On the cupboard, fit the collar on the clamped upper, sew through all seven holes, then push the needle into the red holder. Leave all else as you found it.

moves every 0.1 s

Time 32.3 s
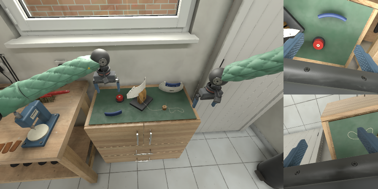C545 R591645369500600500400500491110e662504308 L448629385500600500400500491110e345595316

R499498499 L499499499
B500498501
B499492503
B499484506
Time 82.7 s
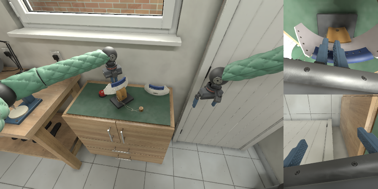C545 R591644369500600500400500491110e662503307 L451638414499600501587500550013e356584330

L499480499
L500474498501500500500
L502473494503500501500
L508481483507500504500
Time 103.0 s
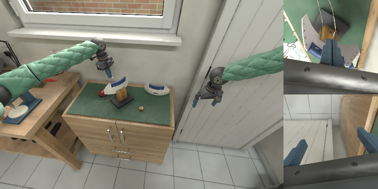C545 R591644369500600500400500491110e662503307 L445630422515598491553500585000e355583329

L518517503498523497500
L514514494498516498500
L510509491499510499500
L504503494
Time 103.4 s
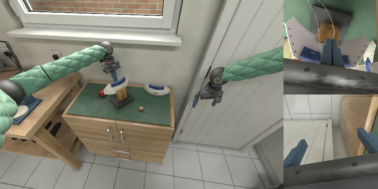C545 R591644369500600500400500491110e662503307 L452637422515597483574500568000e361586333

hold
hold
hold
hold
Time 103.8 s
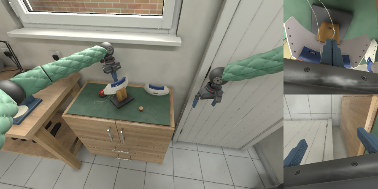C545 R591644369500600500400500491110e662503307 L452638421515597484574500567000e362586333

L499498499
L498498499
hold
hold
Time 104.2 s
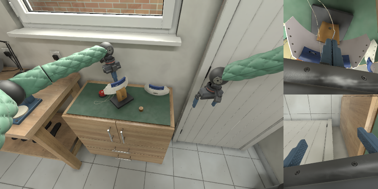C545 R591644369500600500400500491110e662503307 L452638421515598484574500567000e362586333

hold
L499499499
L499499498
L500499496501500501500
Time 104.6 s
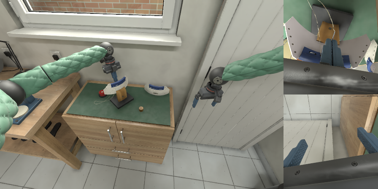C545 R591644369500600500400500491110e662503307 L452638421515597484574500567000e362586333

L502499494
L502498494
L502498495
L503499495
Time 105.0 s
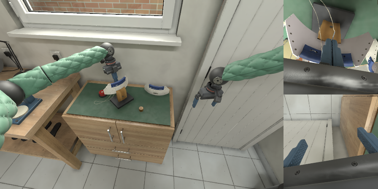C545 R591644369500600500400500491110e662503307 L453638420514598484574500567000e361586333

L503499495
L503499495
L503498495
L503498494
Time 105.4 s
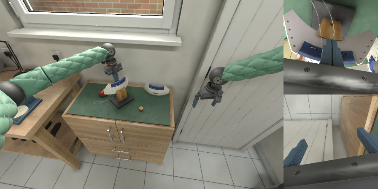C545 R591644369500600500400500491110e662503307 L455638418514598484574500567000e361586333

L503499494
L503499495
L502499496
L500498497
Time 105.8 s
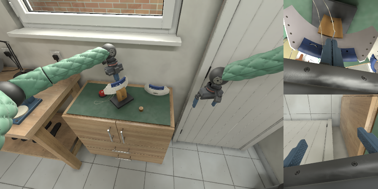C545 R591644369500600500400500491110e662503307 L457638416514598484574500567000e361587333

L499498498500500500513
hold
hold
hold
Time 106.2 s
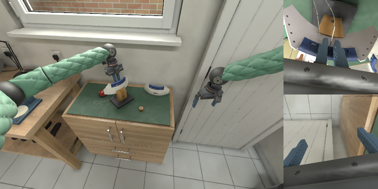C545 R591644369500600500400500491110e662503307 L457638416514598484574500567013e361587333

hold
hold
hold
hold
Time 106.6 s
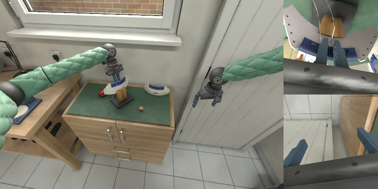C545 R591644369500600500400500491110e662503307 L457638416514598484574500567013e361587333

hold
hold
hold
L499499499500500499504
L497502502498500498500
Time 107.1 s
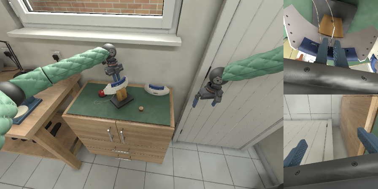C545 R591644369500600500400500491110e662503307 L457638416514598484574500567013e361587332

L493505505497500497500
L491508507496501496500
L490509509495501495500
L491508509495500496500
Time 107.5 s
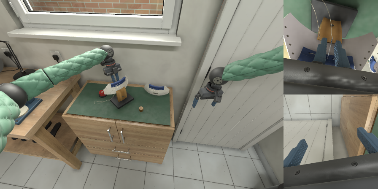C545 R591644369500600500400500491110e662503307 L453641420520595478575500567017e362590333

L493506506497500497500
L496502502499500498500
hold
hold
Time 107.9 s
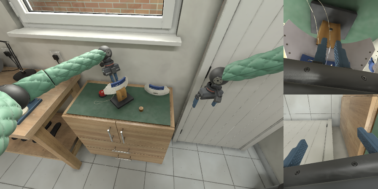C545 R591644369500600500400500491110e662503307 L452643421523594475574500567017e363591333

L499499499500500500483
hold
hold
hold
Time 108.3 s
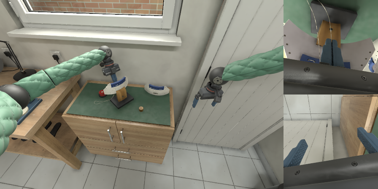C545 R591644369500600500400500491110e662503307 L452643422523594475574500567001e363591333

hold
L500496498503500502500
L501493497506500505500e502492504
L503491495510500509500
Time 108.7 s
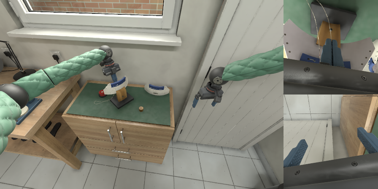C545 R591644369500600500400500491110e662503307 L452642421519596479574500567001e362589333

L504489493513500511500
L506490491514500512500
L506491491513500512500
L505494492508500507500
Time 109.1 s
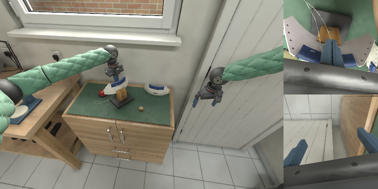C545 R591644369500600500400500491110e662503307 L455638418502600498574500567001e360583333

L504498493
hold
L500498498500500500512
hold
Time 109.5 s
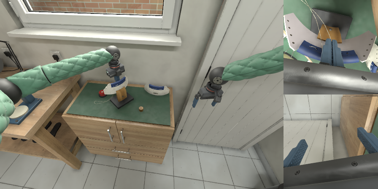C545 R591644369500600500400500491110e662503307 L456638417500600501574500567004e360583333

hold
hold
L499497499
L499490500
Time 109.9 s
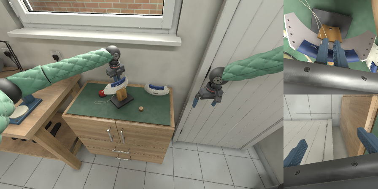C545 R591644369500600500400500491110e662503307 L456638417500600501574500567013e360583333

L499481500
L500473498501500501500
L503472494502500502500
L511482484506500505500e505489506
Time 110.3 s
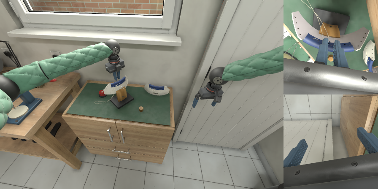C545 R591644369500600500400500491110e662503307 L457628416498600502574500567013e360579334

L518494477510500508500
L515507482508500507500
L508517490504500504500
L501521497
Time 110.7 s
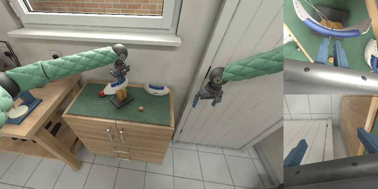C545 R591644369500600500400499491110e662503307 L463631410489598513574500567013e361578336

L498521499500500501500
L497516501
L497511501
hold
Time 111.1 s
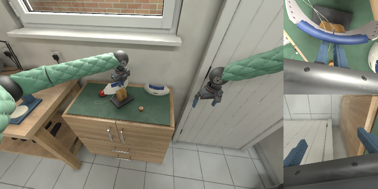C545 R591644369500600500400500491110e662503307 L462638410488598513574500567013e362581335

L499500499
hold
hold
L499499499500500500487
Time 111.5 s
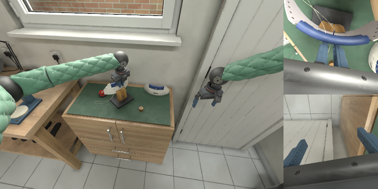C545 R591644369500600500400500491110e662503307 L462639410488598513574500567013e362582335

hold
hold
hold
L500499498500500499500
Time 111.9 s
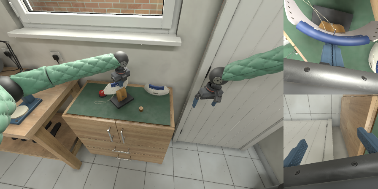C545 R591644369500600500400500491110e662503307 L462639410488598513574501567000e362582335

L501499496498499497500
L503499494496499495500
L505499492494500494500
L507500491492500493500
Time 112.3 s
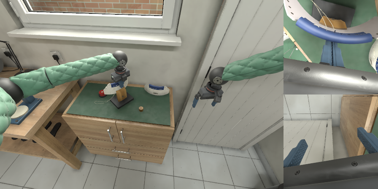C545 R591644369500600500400500491110e662503307 L463639409493599509574500567000e361584334

L509500488493500493500
L510500487495499495500
L508499489497492497500
L506498492498483498500e505505502
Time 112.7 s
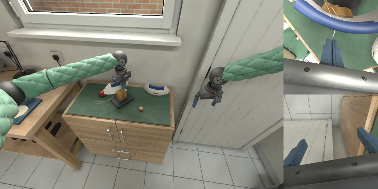C545 R591644369500600500400500491110e662503307 L468640403501600499570500571000e362587333

L505496494499472498500e504506501
L506495493499463497500e504509500
L507496493499459497500
L506496495499458497500
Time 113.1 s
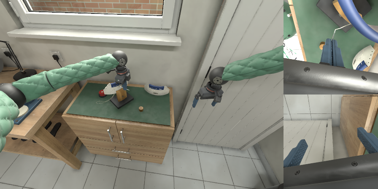C545 R591643369500600500400500491110e662503307 L471639401506600499525499597000e362590332

L504496497500457497500
L502498499501457498500
L501498500502457498500
L500498501503458498500
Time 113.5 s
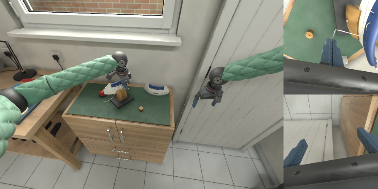C545 R591643369500600500400500491110e662503307 L473638401508600506460498592000e362595330

L499498503503458498500e506510500
L499498503502457498500
L498498503502457497500
L498499503503456498500
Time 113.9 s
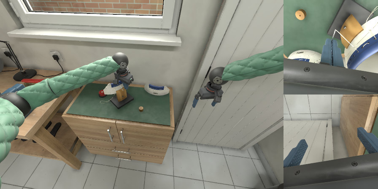C545 R591644369500600500400500491110e662503307 L473638402505599513417497556000e363600329

L498498504503456498500e512512503
L498498504503457498500e513511504
L496499504503457499500e515512504
L496499505503457499500e519513506
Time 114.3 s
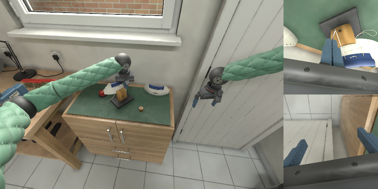C545 R591644369500600500400500491110e662503307 L472638405496598518401499484000e367605330

L497498506503458500500e521511508
L497498506502459501500e516496512
L497497505502468501500e510484514
L497498503502478501500e505480512
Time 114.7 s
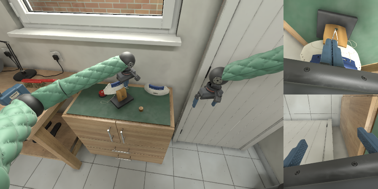C545 R590644369500600500400500491110e662503307 L470637408485598516426500433000e372603334

L498499500501488500500
Le503494504
hold
hold
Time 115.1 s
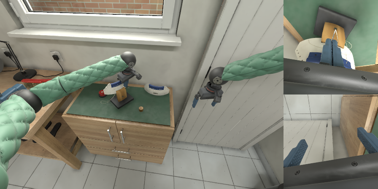C545 R590644369500600500400500491110e662503307 L470638408483597516434500425000e372600335

hold
hold
L499498499
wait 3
L498499500
L496499501499499499500
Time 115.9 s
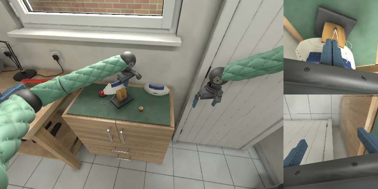C545 R590644369500600500400500491110e662503307 L470638408483597515433500425000e372600335

L495498502
L495498502500500500500
L495498502
L495499502
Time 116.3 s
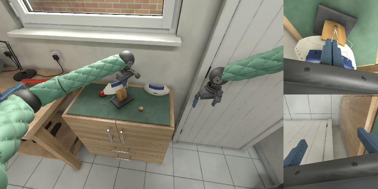C545 R590644369500600500400500491110e662503307 L468637410484598514434500425000e371599335

L495499503
L495499503
L495498503
L495498502
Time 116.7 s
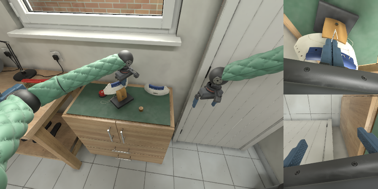C545 R590644369500600500400500491110e662503307 L466638412484598514434500425000e370599334

L495498502
L495499502
L497499501
L499498499500500500513
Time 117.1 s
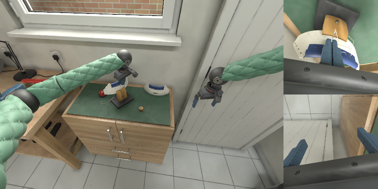C545 R591644369500600500400500491110e662503307 L465638413484598514434500425000e370599334

L500498499
hold
hold
hold
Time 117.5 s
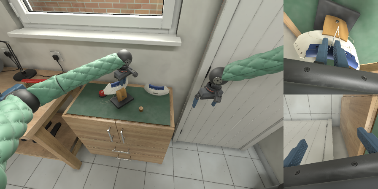C545 R590644369500600500400500491110e662503307 L465637413483598514434500425013e370599334

hold
hold
hold
L502502495501502501504
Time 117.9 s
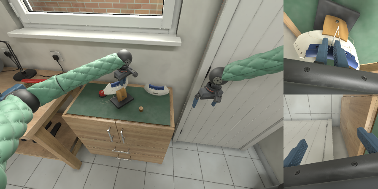C545 R590644369500600500400500491110e662503307 L465638413483598515434500425013e370599334

L505506491503504503500
L508508488504505504500
L510509487505505505500
L509509487505505504500
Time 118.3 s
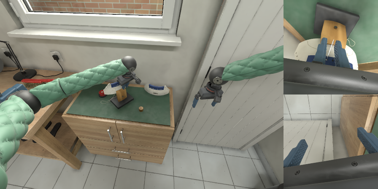C545 R591644369500600500400500491110e662503307 L469642408478595522428500430017e371600334

L506506491504504503500
L503503494
hold
hold
L499499499500500500483
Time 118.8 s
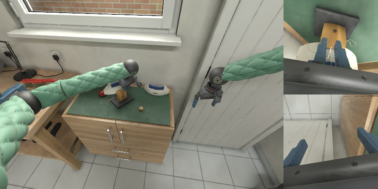C545 R590644369500600500400500491110e662503307 L470644406477594525426500432017e371601334

hold
hold
hold
L499498499
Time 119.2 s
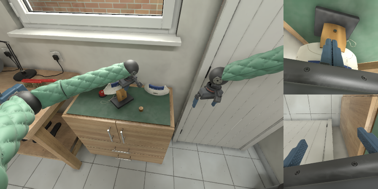C545 R590644369500600500400500491110e662503307 L470644406477594525426500432001e371601334

L498496500497499497500
L497493502494498494500
L495491504491497491500e501500501
L494490505489497489500
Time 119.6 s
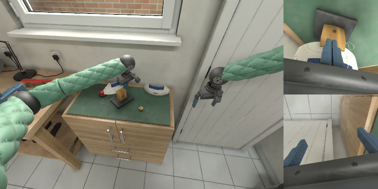C545 R590644369500600500400500491110e662503307 L469641408486598514429500430001e370601334

L494491505490497490500
L495493504492497492500
L496494504493498493500
L496496503494498493500
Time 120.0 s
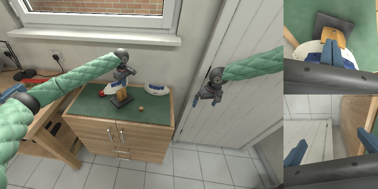C545 R591643369500600500400500491110e662503307 L467638410498600501431500427001e369602333

L494497504496498496500
L493498504499498499500
L496498503
L498498500500499500512
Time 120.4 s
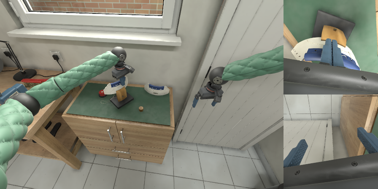C545 R591643369500600500400500491110e662503307 L466638412500600499433500426001e369602332

hold
hold
hold
L500498499
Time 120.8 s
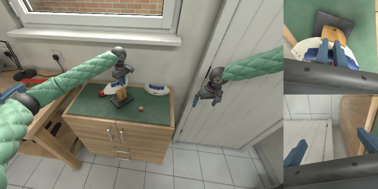C545 R591643369500600500400500491110e662503307 L465638412500600499434499425013e369602332

L500490498
L500480498
L498474500500500499500
L495473502498500497500e499479508
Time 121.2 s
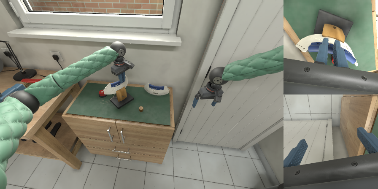C545 R591643369500600500400500491110e662503307 L465630412502600498433500425013e369600333

L486482510494500493500e494477505
L477494518492500490500e497489502
L480508515493500492500
L490517507496500496500
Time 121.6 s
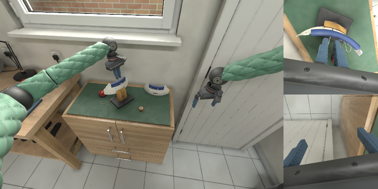C545 R591644369500600500400500491110e662503307 L458630419513599488433500425013e366594333

L498521501498500498500
L501519498
L502515496
L501512496
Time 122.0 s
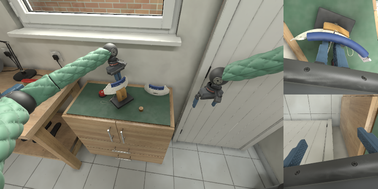C545 R591644369500600500400500491110e662503307 L459638418514598487433500425013e366599332

L500506497
hold
hold
hold
L499498499500500500487
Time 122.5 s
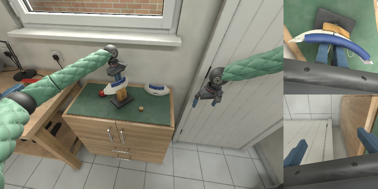C545 R591644369500600500400500491110e662503307 L459640418514598487433500425013e366600331

hold
hold
hold
L498499500502500501500
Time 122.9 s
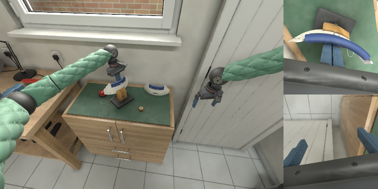C545 R591644369500600500400500491110e662503307 L459639418514598487433500425000e366600331

L497499502504500504500
L494500504506500506500
L492500506507500507500
L488500508507500507500
